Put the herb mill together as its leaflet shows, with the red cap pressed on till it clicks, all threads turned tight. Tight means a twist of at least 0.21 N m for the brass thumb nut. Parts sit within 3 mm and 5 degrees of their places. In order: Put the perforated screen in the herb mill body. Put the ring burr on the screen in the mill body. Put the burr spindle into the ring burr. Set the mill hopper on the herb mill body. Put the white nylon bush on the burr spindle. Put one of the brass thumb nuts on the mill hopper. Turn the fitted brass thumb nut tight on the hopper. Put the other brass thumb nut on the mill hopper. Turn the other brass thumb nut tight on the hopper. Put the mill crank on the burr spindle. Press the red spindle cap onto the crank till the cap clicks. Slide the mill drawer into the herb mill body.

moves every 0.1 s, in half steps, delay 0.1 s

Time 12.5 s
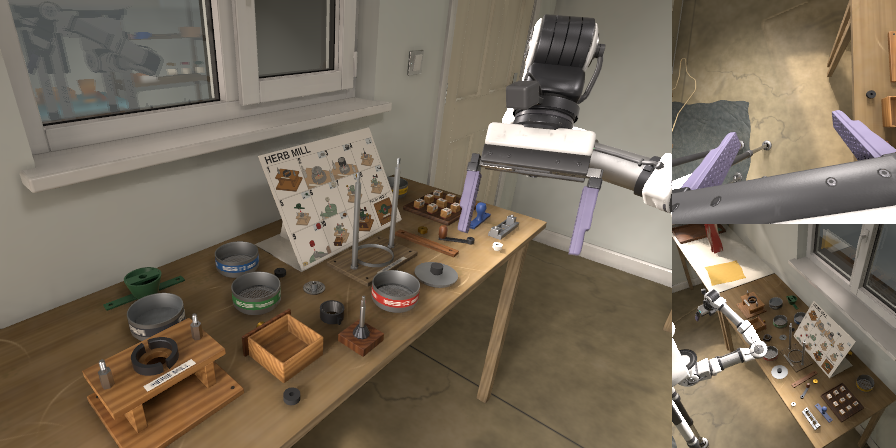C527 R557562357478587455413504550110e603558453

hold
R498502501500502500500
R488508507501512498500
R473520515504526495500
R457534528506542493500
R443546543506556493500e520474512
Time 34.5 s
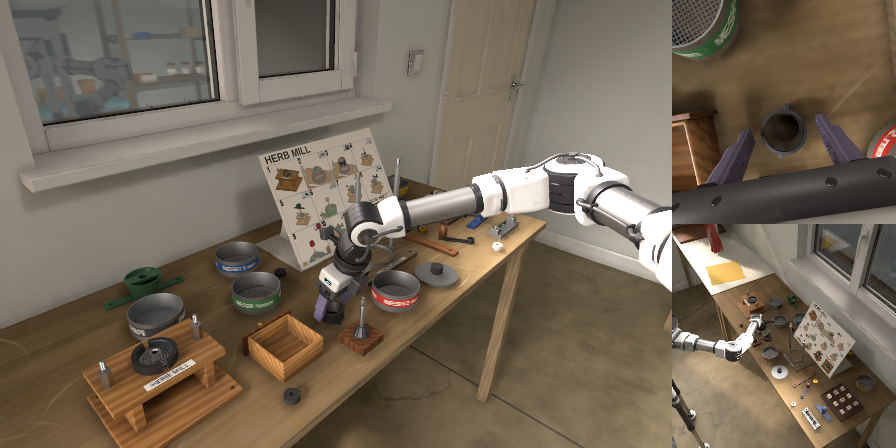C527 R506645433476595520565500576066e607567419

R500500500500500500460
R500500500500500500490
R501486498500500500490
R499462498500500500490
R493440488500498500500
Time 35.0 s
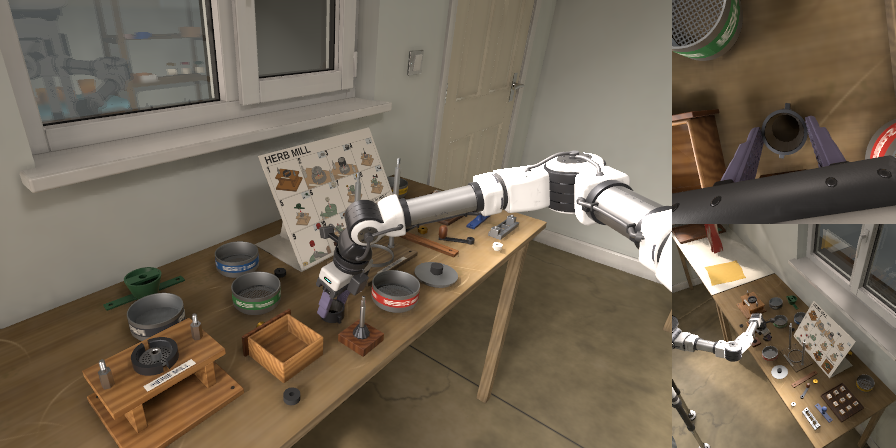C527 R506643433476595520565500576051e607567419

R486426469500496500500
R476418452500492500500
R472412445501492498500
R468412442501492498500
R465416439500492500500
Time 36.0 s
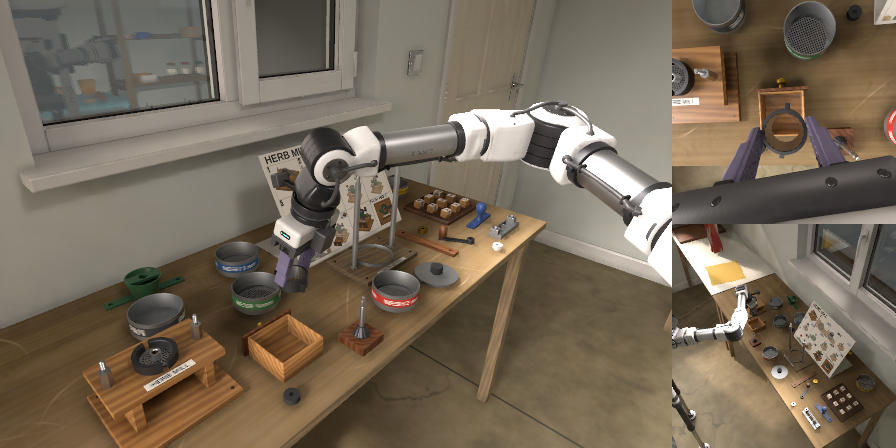C527 R486605403475595517555500584051e590546415

R410500434499492502500
R406502441500492500500
R402506450500492500500
R399512460500492500500
R396520470499492502500
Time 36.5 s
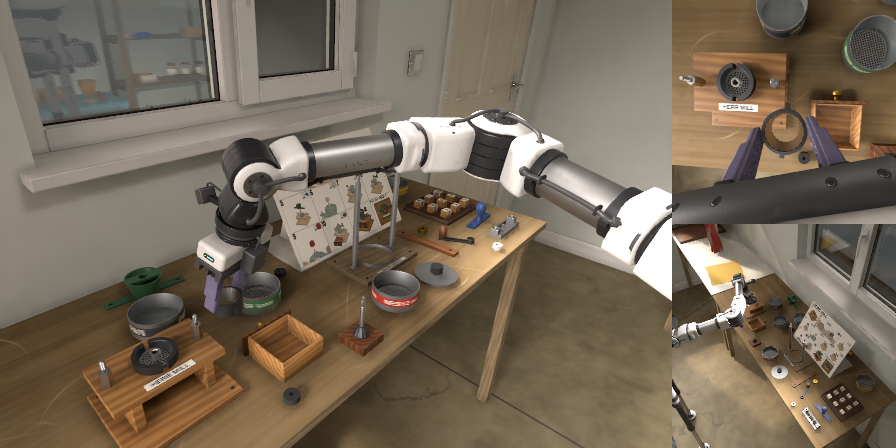C527 R460605387473595514548500588051e564547406

R399528477499492502500
R403534482499492502500
R422536489502494501500
R454540496502496501500
R478534498
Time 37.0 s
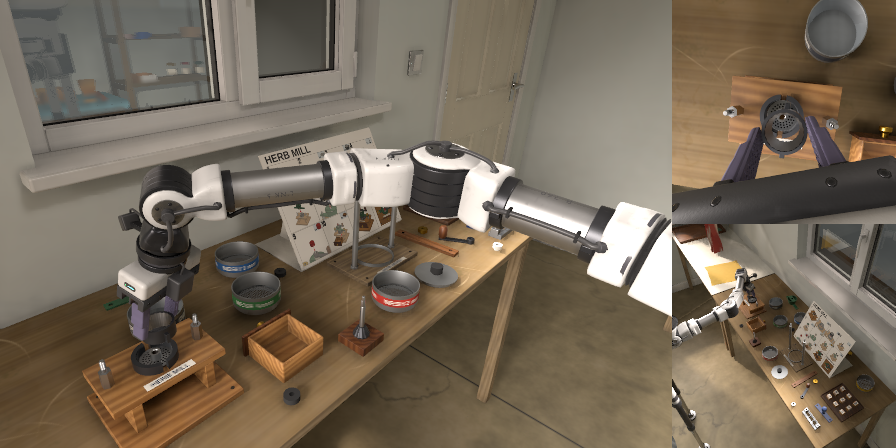C527 R436613381473595512542500591051e542555389

R491518502
R498506501
hold
hold
hold
R499506502499500502500
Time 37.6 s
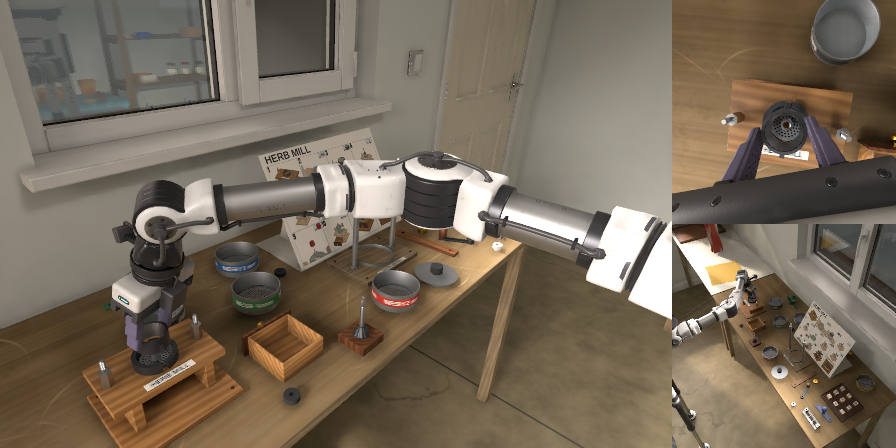C527 R434617381472595512541500591051e539558386

R499512502501502502500
R500516500501502502500
R501514498
R500512500
R499512502
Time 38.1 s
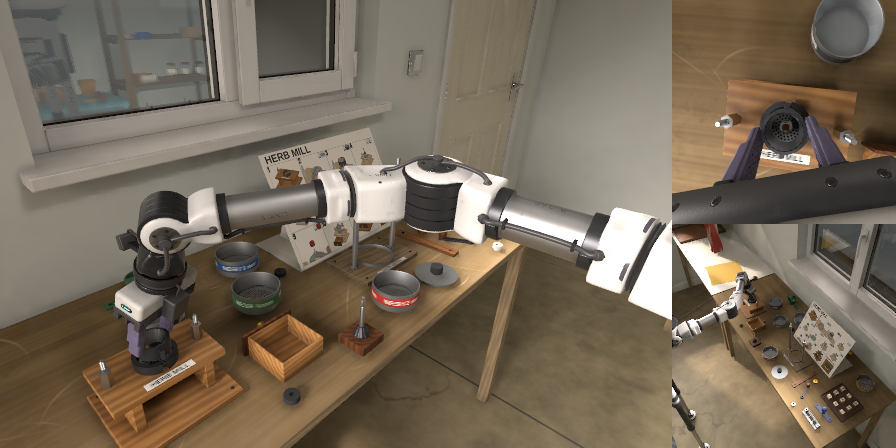C527 R434621381471595513542500591051e540559387

R500514500
R500514500
R500512500
R500508500
R500504500
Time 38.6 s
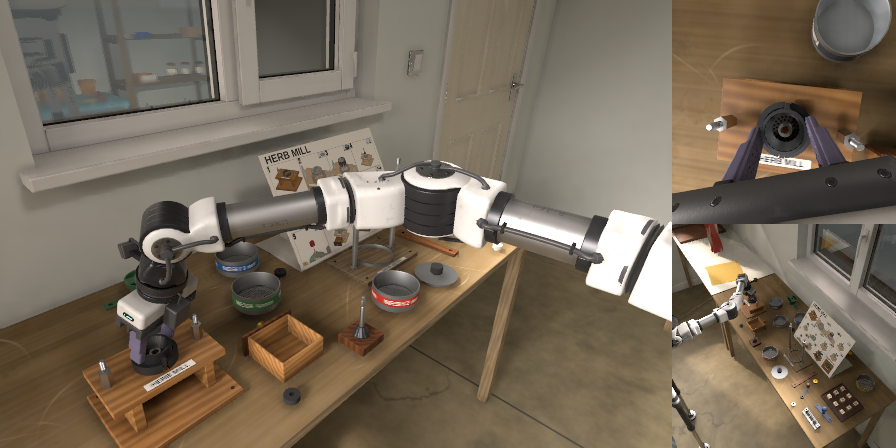C527 R434624382470595513542500591051e540561387

hold
hold
R500502500500500500517
hold
hold
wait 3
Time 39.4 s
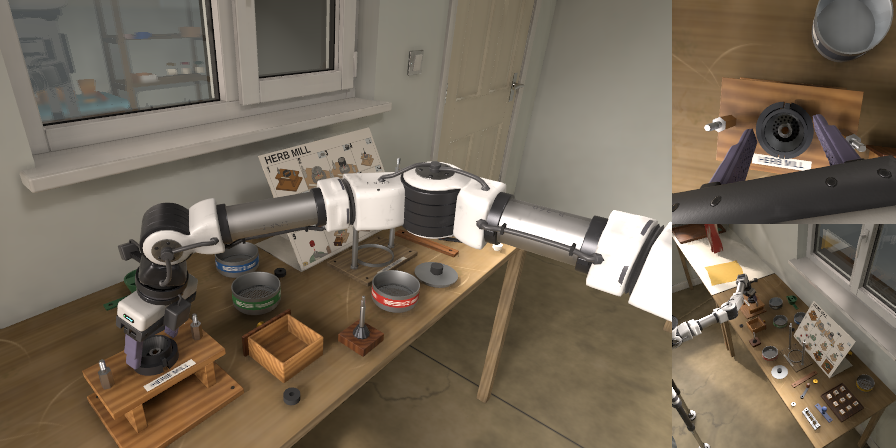C527 R434625382470595513542501591068e539562387

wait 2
R509462498500502500500
R524430496499504502500
R558438493501506504500
R590470487503508505500
R606488490503508505500
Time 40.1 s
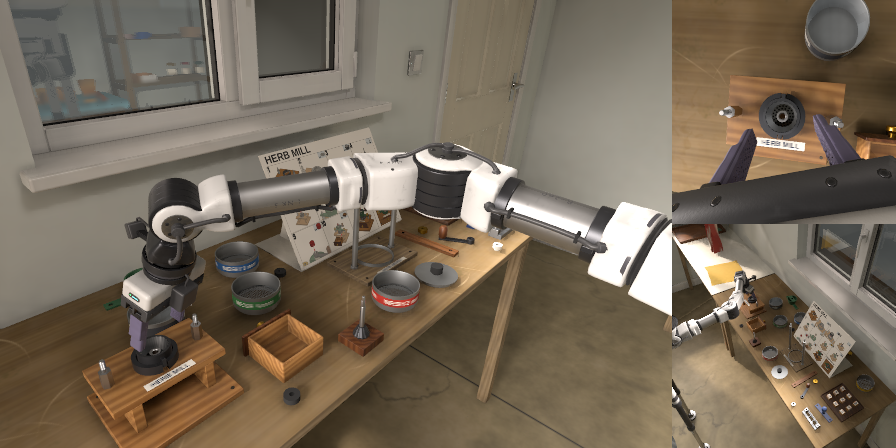C527 R440614380469594514544501590068e545555392

R610494492503508505500
R611496497503510505500
R611498505503510505500e585484546
R610500513501508502500e592490544
R608500521501508502500
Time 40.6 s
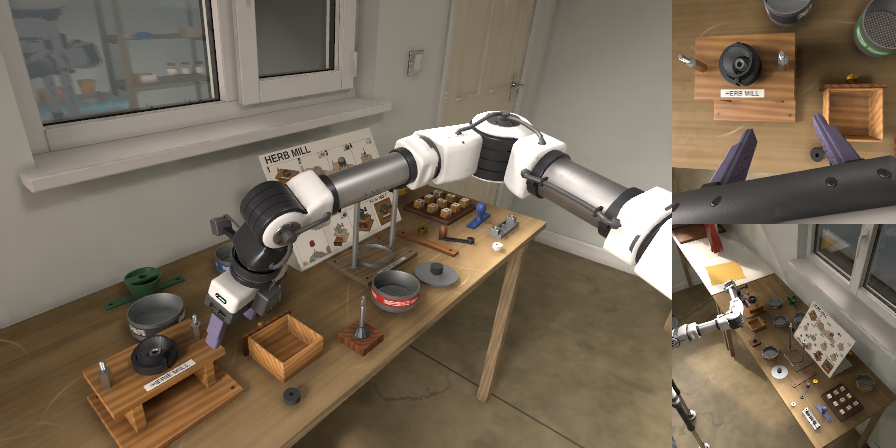C527 R470613379465592520552500586068e569548408

R606500531503510505500
R604500538503510505500
R601502546503510503500
R597506555503510503500
R591514562505508505500
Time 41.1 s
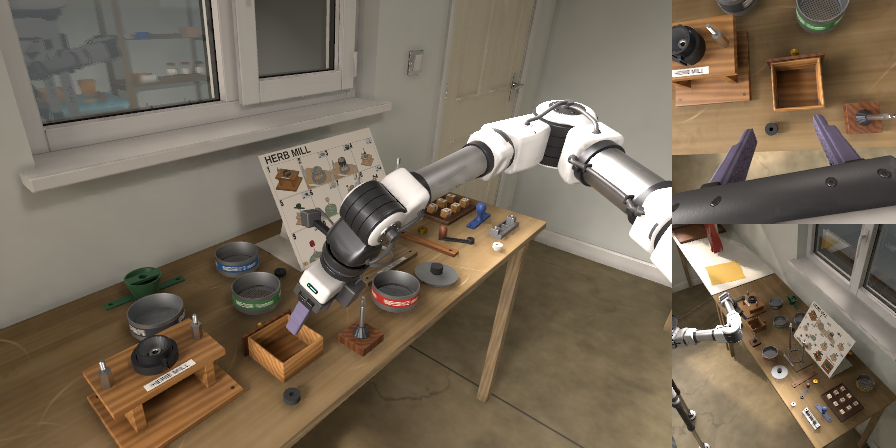C527 R499613388464590526559500581068e597545416

R588522565505508505500
R580526563503510503500
R571528561503508503500
R551530547503506503500
R535530530e539510492
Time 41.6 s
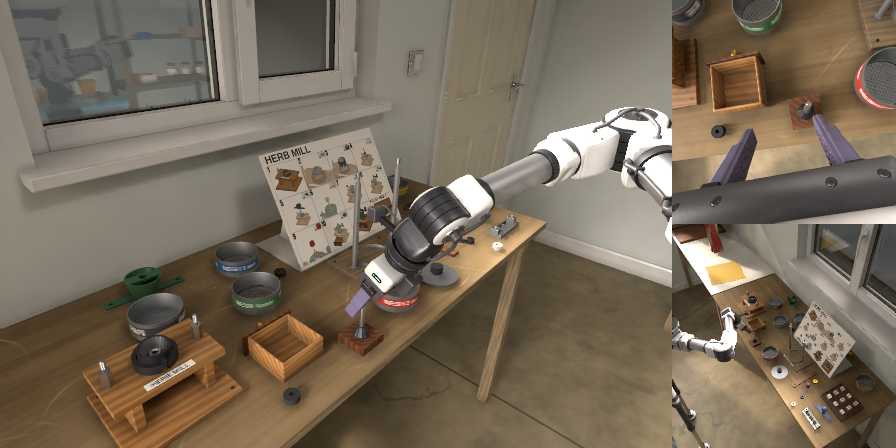C527 R522619404462587532565500576068e626548416

R519520515500502500500
R507510506
hold
hold
hold
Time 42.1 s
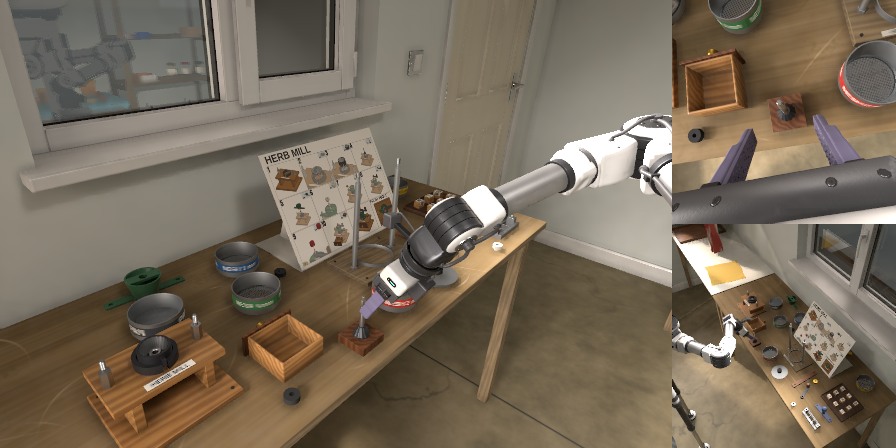C527 R527623408462586533566500575068e632550415

R483514516500490500472
R469528531500478500500
R472538528500478500500
R481540516500484500500
R488534507502492501500
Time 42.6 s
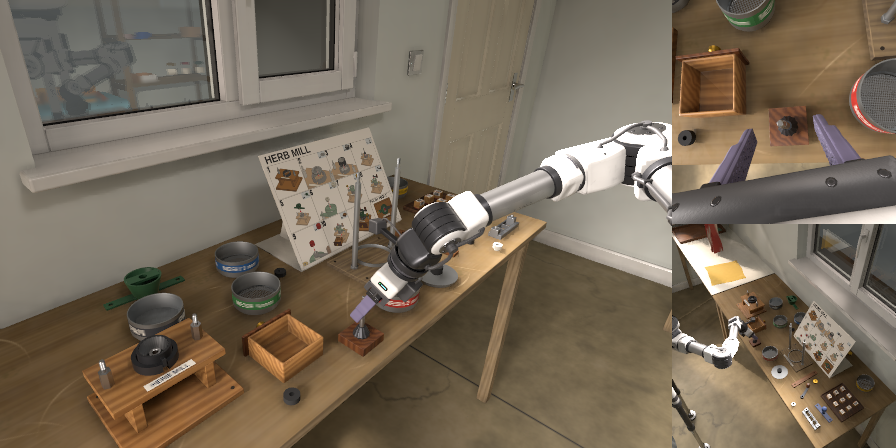C527 R522630414458587528556500583063e630553416

R493528504
R497516503500500500500
R499508502
hold
hold
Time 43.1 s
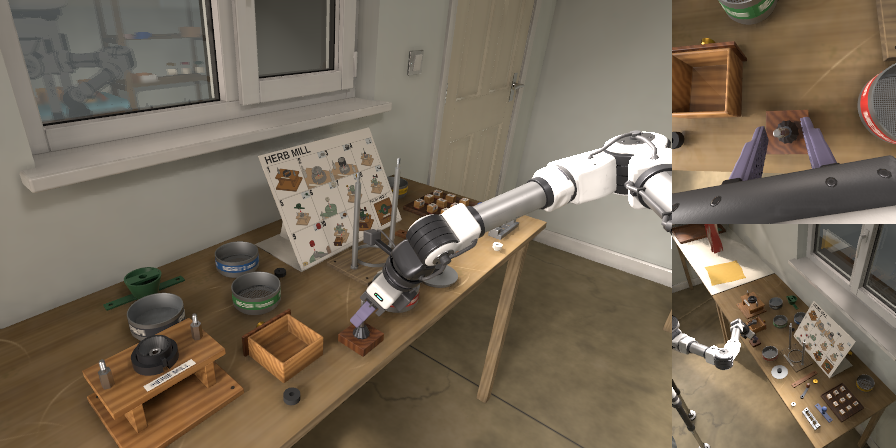C527 R520635415458586527554500584040e628557417

hold
R500500500500500500460
hold
hold
hold
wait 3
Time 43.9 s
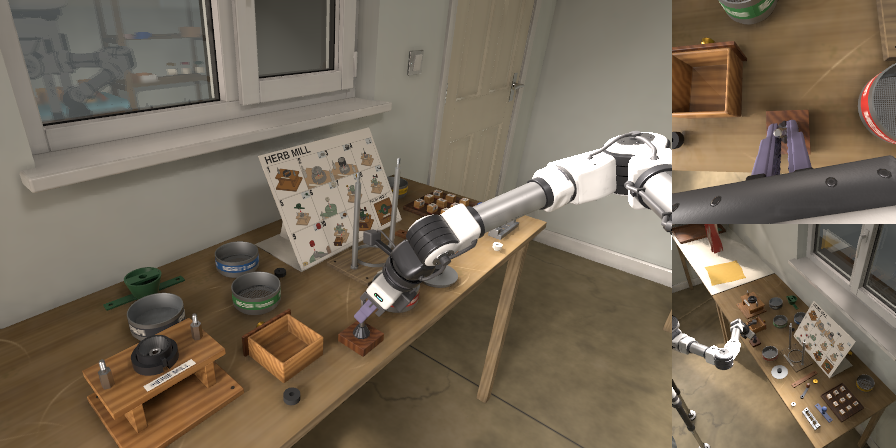C527 R520635415458586527554500584009e628557417

hold
R501486498
R501464498
R488444497e490460497
R470434490e471456500
R451430481e454458502
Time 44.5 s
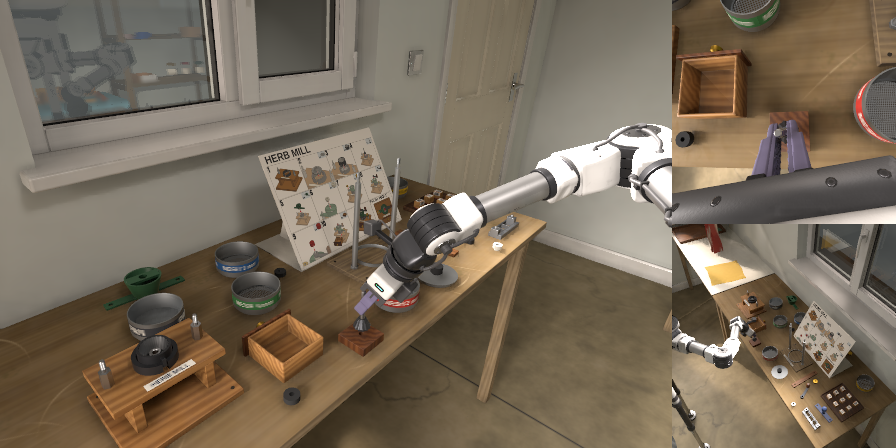C527 R519628414458586527554500584009e628552416

R440428477e439464502
R431430473e432462500
R423434471e424466498
R418448467
R412462466500502500500
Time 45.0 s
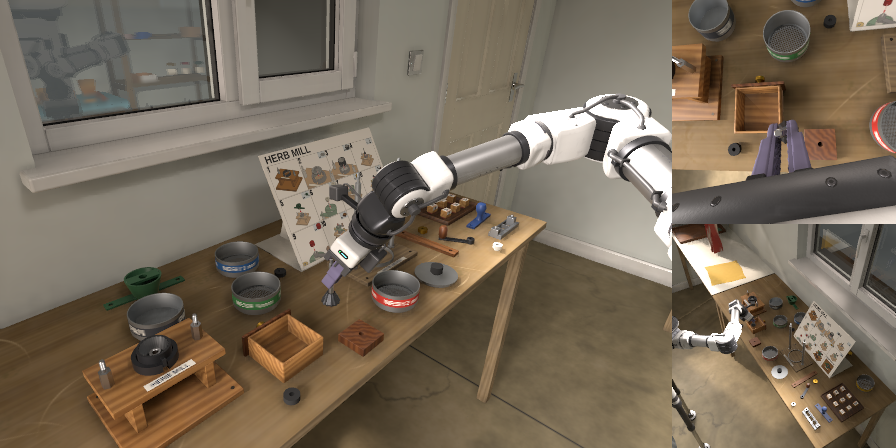C527 R502609408458586527554500584009e612542416

R406478464
R405490462
R405496462
R405496462
R402496463
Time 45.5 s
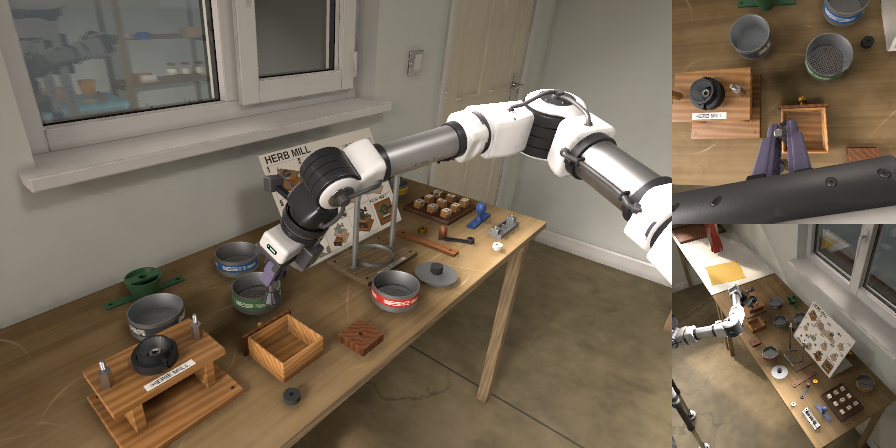C527 R477603398458587528555500583009e584541413

R402496463
R405496462
R405496462500500500500
R406496464
R412498466
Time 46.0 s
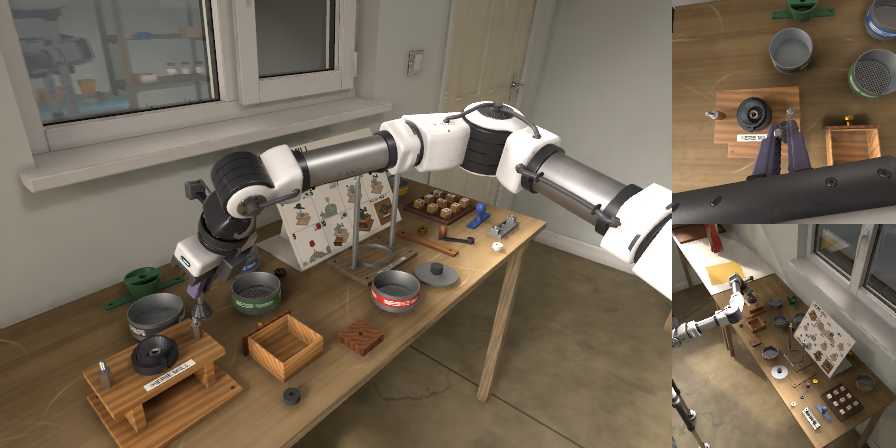C527 R450602388458587528555500583009e559544401

R430508475
R457520484
R479524494
R492516500
R498504501500502500500
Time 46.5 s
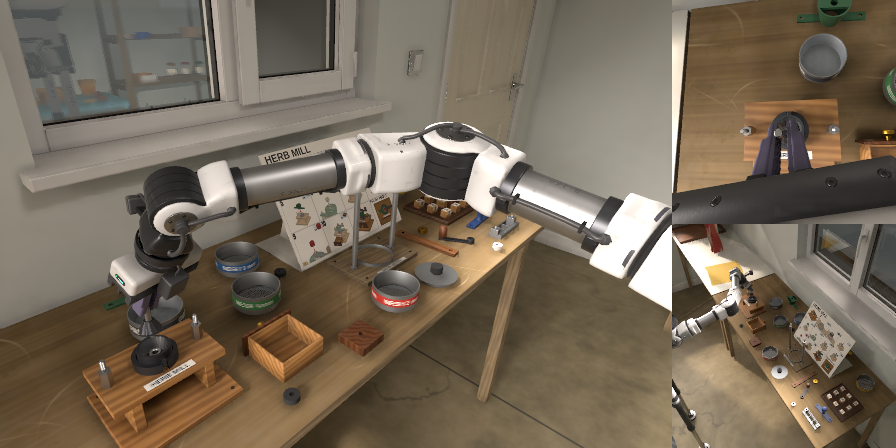C527 R434605382458587528555500583009e544549390

hold
hold
hold
R502514501
R502526499501498502500
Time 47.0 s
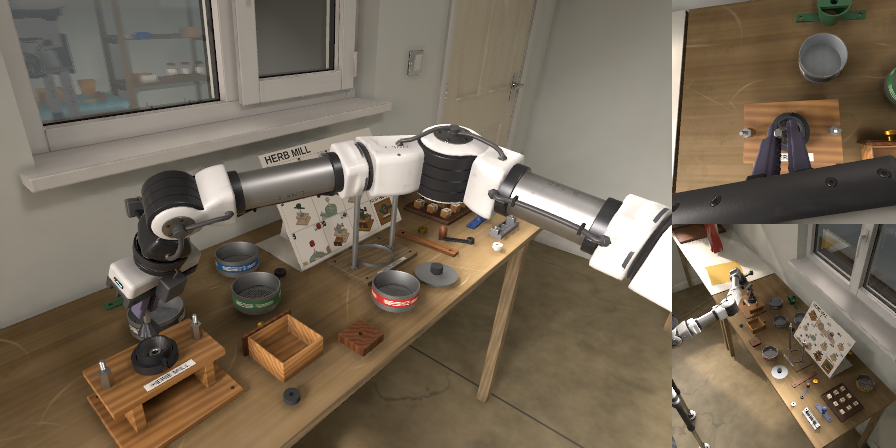C527 R433606382458587528556500583009e544550390

R502526499
R502518501
R502514501
R500512500
R500514500
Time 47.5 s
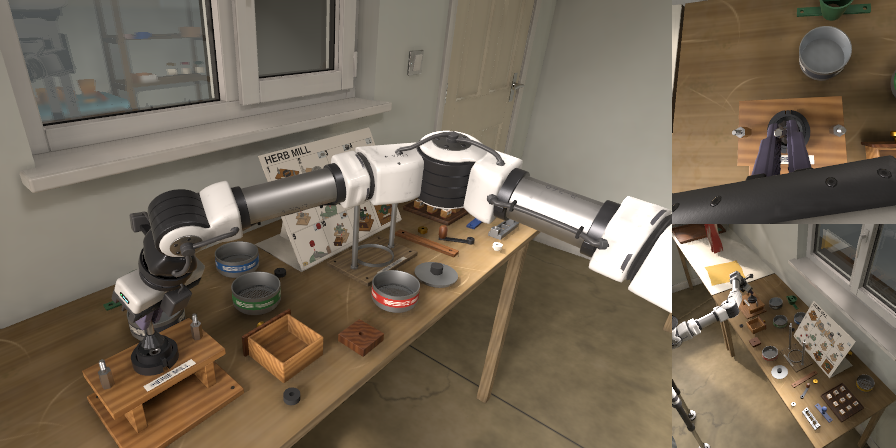C527 R434612382457586528555500583009e544552391

R500516500
R500518500
R500516500
R500510500
hold
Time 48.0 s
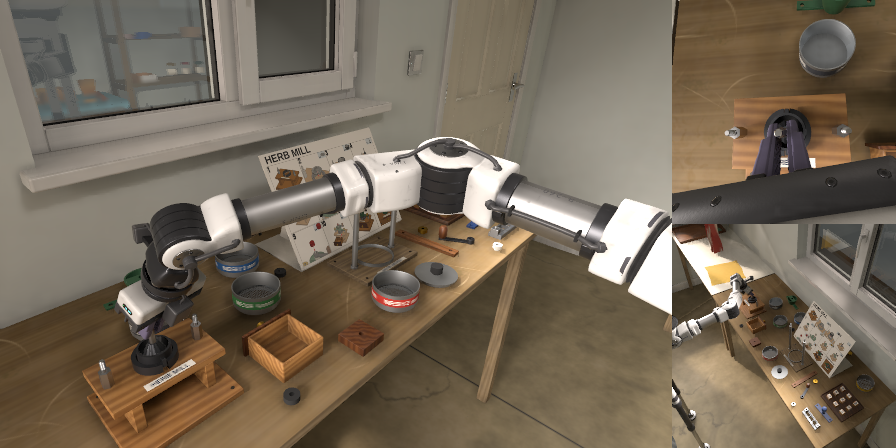C527 R434616382457586528555500583009e544554391

hold
R500504500501500498531
hold
hold
hold
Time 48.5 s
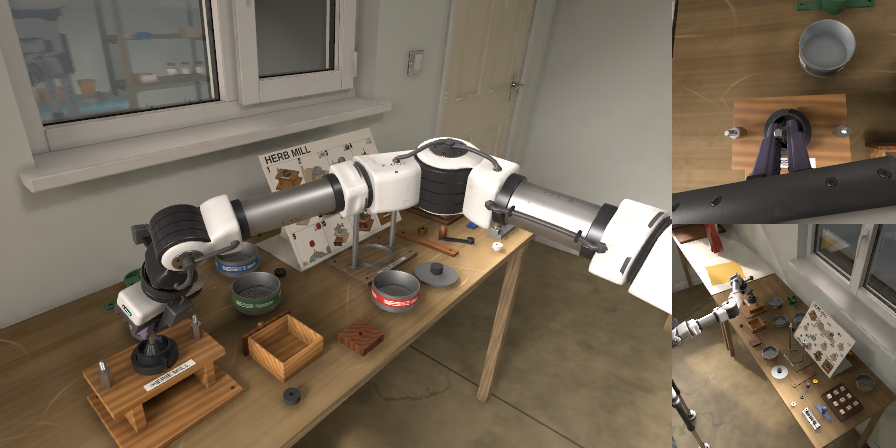C527 R434616382458586529555499583011e544554391

R500502500
hold
hold
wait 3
R500458500500500500540
R501414498500500500540
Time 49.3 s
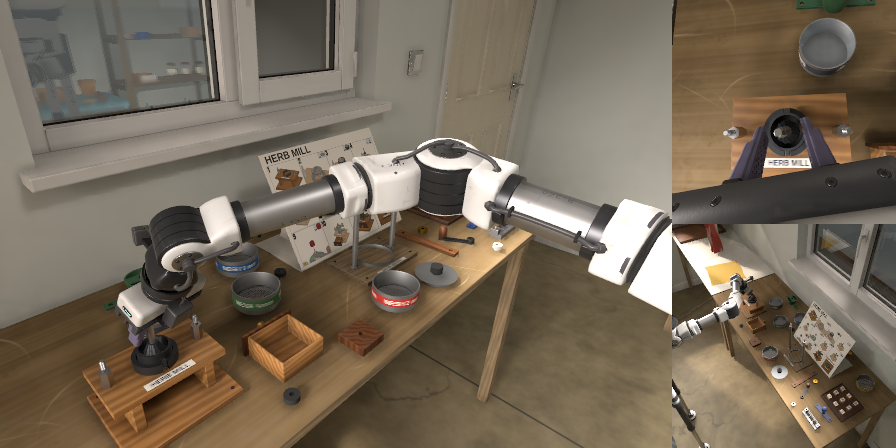C527 R434616382458586529555499583040e544555391

R511396491499494502540
R522404479500488500540
R541422463500484500540
R553442450498484499534
R552454454498486499500
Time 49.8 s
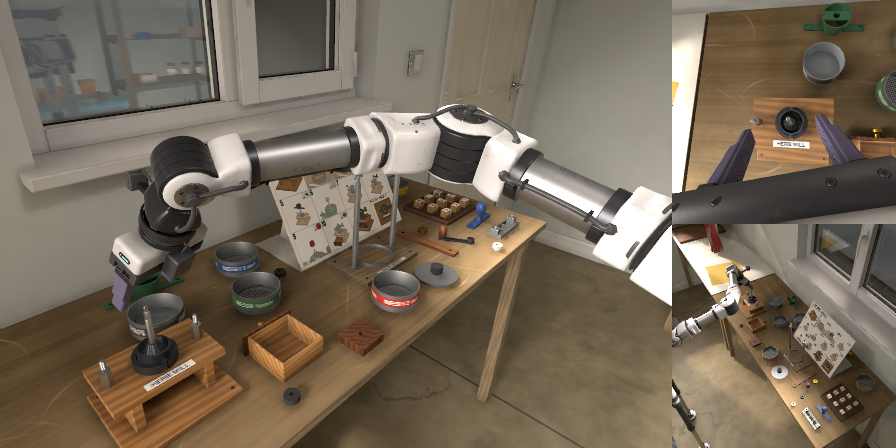C527 R439593377455586525549500587080e549542393

R539462465500488500500
R520478481
R506494493
hold
hold
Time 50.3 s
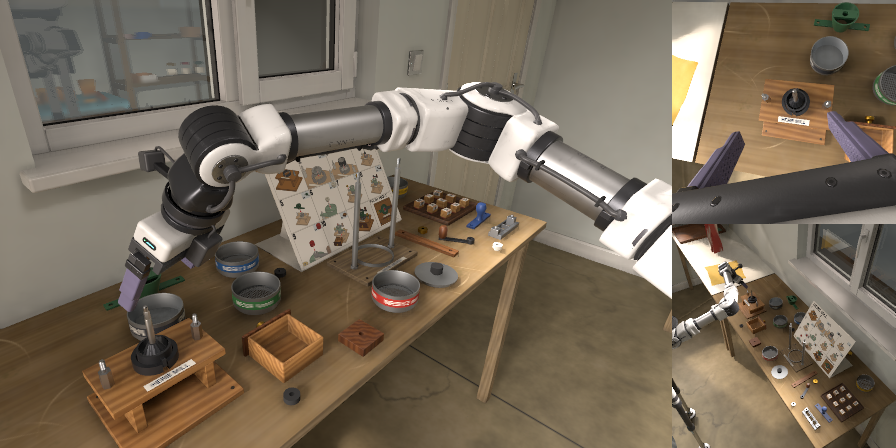C527 R447585369453586521541500591100e555537396

hold
hold
B502502498
B510506491
B520512481
B531519472
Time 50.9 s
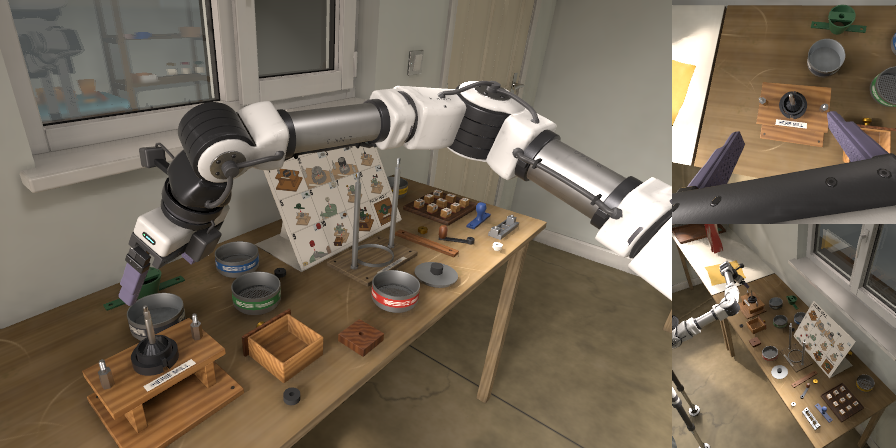C527 R446584373453586522543500590100e554537398

B539524465
B546528458
B552530453
B555531450
B556531450
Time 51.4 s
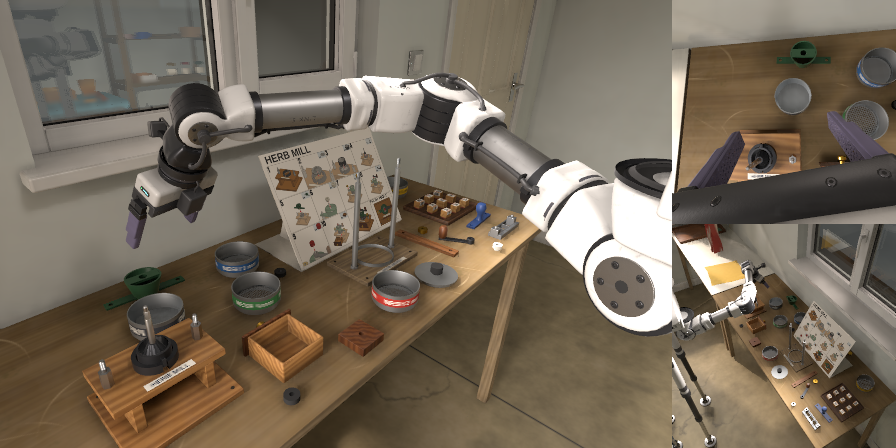C527 R434585411458586529556500583100e546537417

B554531451
B550529454
B544526459
B537522466
B528517474
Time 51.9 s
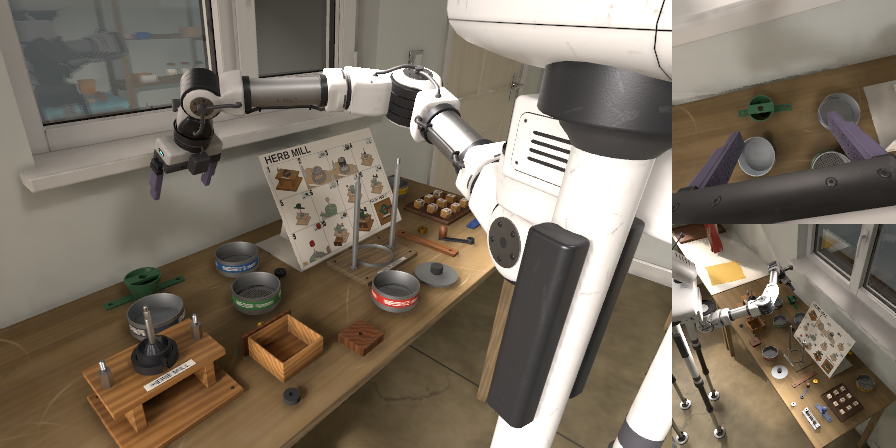C527 R428585455463586536569500572100e539537443

B518511484
R502496499500500500500 B507504493
hold
hold
hold
